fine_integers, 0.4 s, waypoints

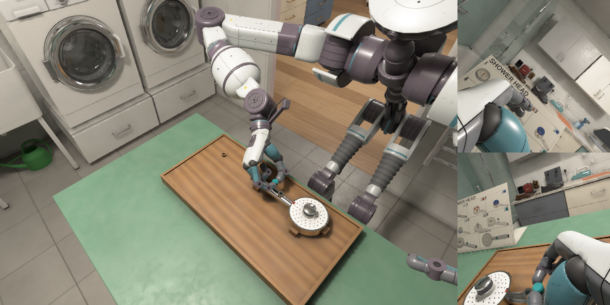R 605 -56 75, 5 76 -64, 100 -4 3, 4, tips 24 39 133, 27 72 135, 9 56 78. L 759 310 276, 49 -85 -19, -87 -49 -7, 119, tips 21 13 152, 30 -130 154, 6 -130 154. Camera 1011 208 701, -46 -52 -71, -72 70 -5
60495,-5624,7481,-17436,-16897,-8412,430,2414,3929,13310,2711,7211,13491,870,5588,7846,75865,30978,27596,17415,-10873,14952,11900,2138,1350,15194,2993,-12957,15361,577,-13008,15449

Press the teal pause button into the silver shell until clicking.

60731,-4713,7316,-17436,-16906,-8406,0,2518,4403,13130,2793,6733,13290,873,5591,7836,75863,30972,27607,17410,-10879,14962,11900,2132,1348,15194,2993,-12955,15362,577,-13005,15450
